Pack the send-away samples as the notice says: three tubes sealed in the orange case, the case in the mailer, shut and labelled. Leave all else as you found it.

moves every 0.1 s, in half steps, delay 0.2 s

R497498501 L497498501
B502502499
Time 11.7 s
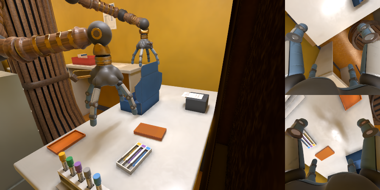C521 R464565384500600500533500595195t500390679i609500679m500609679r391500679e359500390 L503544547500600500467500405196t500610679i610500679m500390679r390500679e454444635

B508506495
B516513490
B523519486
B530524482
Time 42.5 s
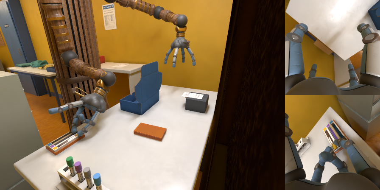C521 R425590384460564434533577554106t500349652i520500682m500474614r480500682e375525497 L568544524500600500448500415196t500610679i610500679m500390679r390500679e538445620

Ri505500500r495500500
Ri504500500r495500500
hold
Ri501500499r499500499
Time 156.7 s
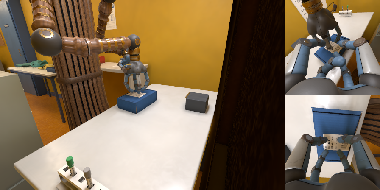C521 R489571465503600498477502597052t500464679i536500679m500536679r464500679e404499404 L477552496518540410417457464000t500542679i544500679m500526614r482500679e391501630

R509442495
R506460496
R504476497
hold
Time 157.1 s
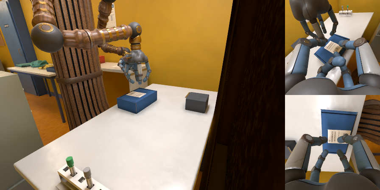C521 R492557464503600498477502597052t500464679i536500679m500536679r464500679e407495402 L477552496518540410417457464000t500542679i544500679m500526614r482500679e391501630

R497498501
hold
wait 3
R492514507500502500500 L498490521t500496500i494500500m500487528r484500500
R484530514500504500500 L497480543t500498500i495500500m500446561r478500500
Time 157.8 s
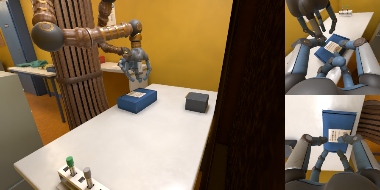C521 R492555463503600498477502597052t500464679i536500679m500536679r464500679e408494401 L477552496518540410417457464000t500542679i544500679m500526614r482500679e391501630

R477542520500506500500 L496474558m500445557
R473548523500506500500 L496470563i499500500m500451534
R474552525500506500500 L497476552m500473512e494466539
R476552522500506500500 L497484534
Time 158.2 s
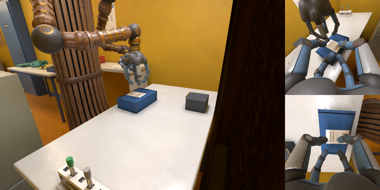C521 R489561466503600498480502598052t500464679i536500679m500536679r464500679e406497403 L476549504518541410417457464032t500540679i540500679m500488667r465500679e388496635

R481548515 L498492517
R488542507500502500500
R493530505
R496520503
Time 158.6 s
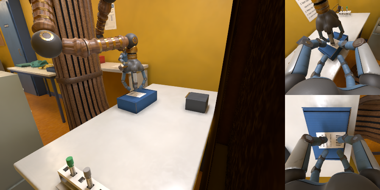C521 R484573470502600498484502599052t500464679i536500679m500536679r464500679e402501406 L476545512518540410417457464059t500540679i540500679m500462679r461500679e387490641

R497514501
R497510501
R498506499
R500500500
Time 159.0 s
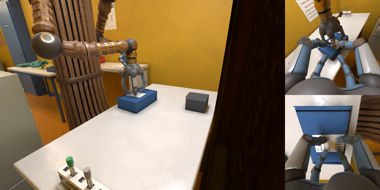C521 R484578471502600498484502599052t500464679i536500679m500536679r464500679e401502408 L476545512518540410417457464059t500540679i540500679m500461679r461500679e387490641

R504484497
R509462491
R515434487e512488490
R518418486
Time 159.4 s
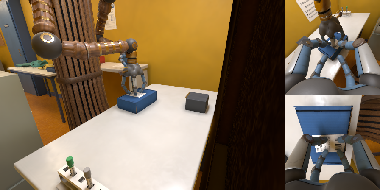C521 R484577470502600498484502599052t500464679i536500679m500536679r464500679e401502407 L476545512518540410417457464059t500540679i540500679m500461679r461500679e387490641

R518416486
R518424486
R514444489
R508464493
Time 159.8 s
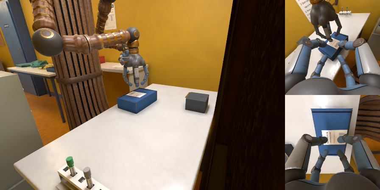C521 R488561467503600498484502599052t500464679i536500679m500536679r464500679e405499405 L476545512518540410417457464059t500540679i540500679m500461679r461500679e387490641

R502482496
R500494500
R499498502
hold
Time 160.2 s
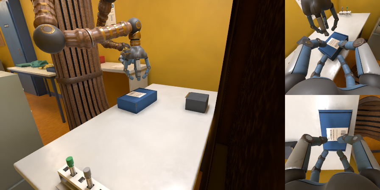C521 R491553466502600499484502599052t500464679i536500679m500536679r464500679e408496403 L476545512518540410417457464059t500540679i540500679m500461679r461500679e387490641

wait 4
R496500498
hold
hold
hold
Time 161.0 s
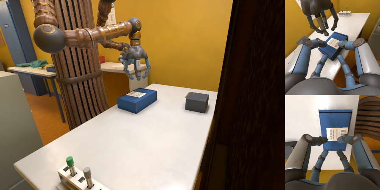C521 R491553466502600498484502599052t500464679i536500679m500536679r464500679e408496403 L476545512518540410417457464059t500540679i540500679m500461679r461500679e387490641

hold
hold
hold
hold
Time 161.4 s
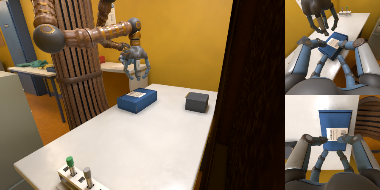C521 R491553465502600498484502599052t500464679i536500679m500536679r464500679e408496403 L476545512518540410417457464059t500540679i540500679m500461679r461500679e387490641

hold
hold
hold
hold
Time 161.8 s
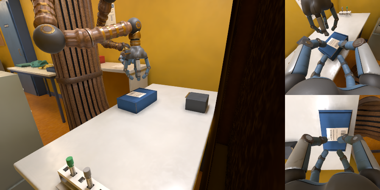C521 R491553465502600498484502599052t500464679i536500679m500536679r464500679e408496403 L476545512518540410417457464059t500540679i540500679m500461679r461500679e387490641

done
